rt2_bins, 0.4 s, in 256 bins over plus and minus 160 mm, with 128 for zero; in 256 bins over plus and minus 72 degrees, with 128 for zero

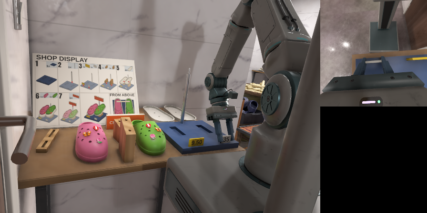R 390 -122 842, -51 -4 -86, -8 100 0, 43. Camera -248 420 1159, 89 -37 -27, -35 -93 11

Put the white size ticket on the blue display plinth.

0 131 130 128 128 128 128 179
